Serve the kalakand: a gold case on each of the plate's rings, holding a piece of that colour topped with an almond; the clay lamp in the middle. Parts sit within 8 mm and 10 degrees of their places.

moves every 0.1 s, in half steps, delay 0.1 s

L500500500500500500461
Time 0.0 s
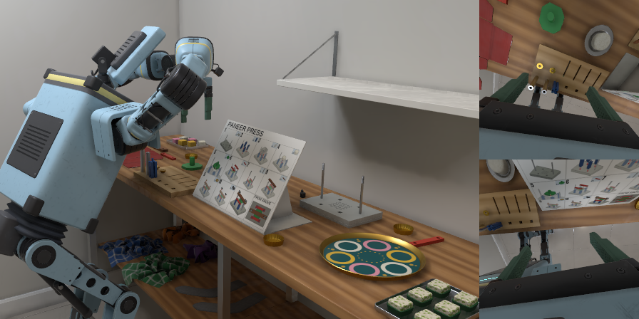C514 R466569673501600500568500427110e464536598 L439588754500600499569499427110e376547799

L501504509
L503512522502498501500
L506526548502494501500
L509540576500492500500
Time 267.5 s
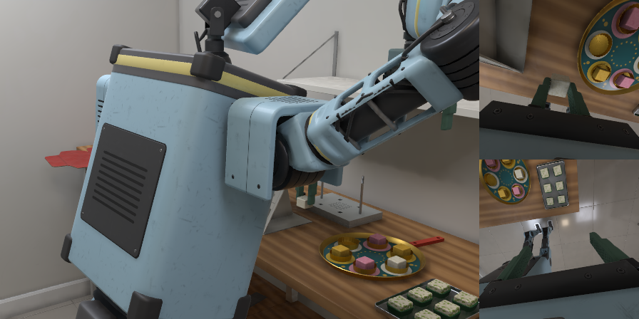C514 R582538486501600500563500422110e571501411 L555618593499600499561500421033e489556626

L610552478501506498500
L595554480501506498500
L566548485
L533536494
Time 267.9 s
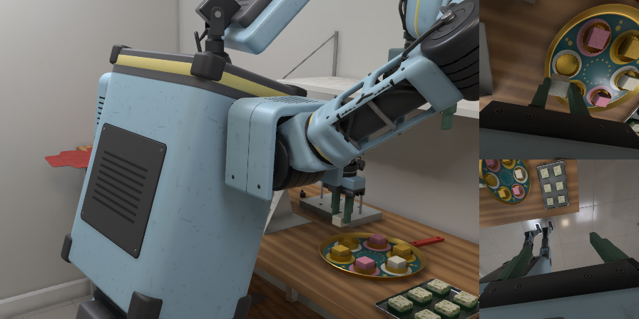C514 R582538486501600500563500422110e571501411 L578630588499600500558501418033e505563611

L513518500
L504506501
L501500503501500498500
hold
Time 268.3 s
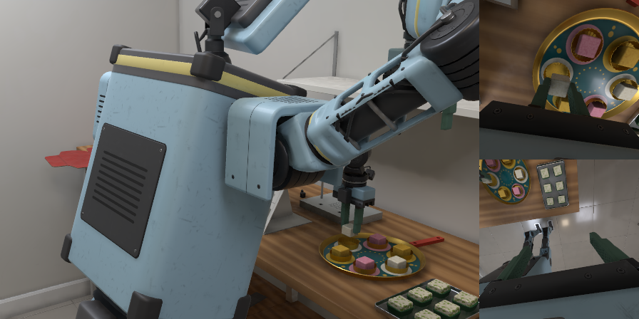C514 R582537486501600500563500422110e571501411 L579633588500600500557500418033e506564609

L499502502
L497510503
L494520504e497504503
L495526503e497506501
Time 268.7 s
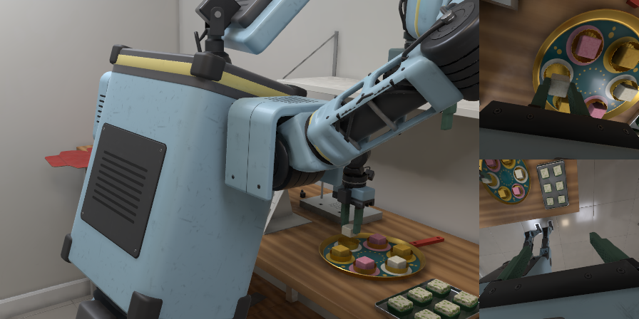C514 R582537486501600500563500422110e571501411 L579634589500600500558500418033e506565609

L499526502
L500524500
L500518500
L500510500
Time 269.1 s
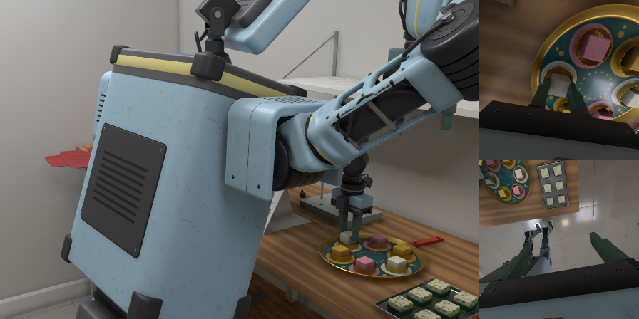C514 R582537486501600500563500422110e571501411 L579640589500600500557500418033e506568608

hold
hold
L500500500500500500509
hold
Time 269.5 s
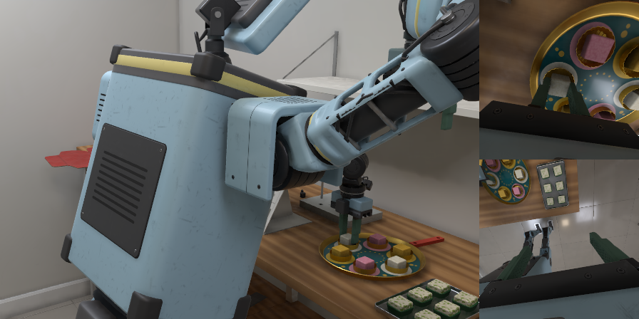C514 R582537486501600500563500422110e571501411 L579641589500600500557500418042e506568608

hold
hold
L500496500
L500484500
L497468501
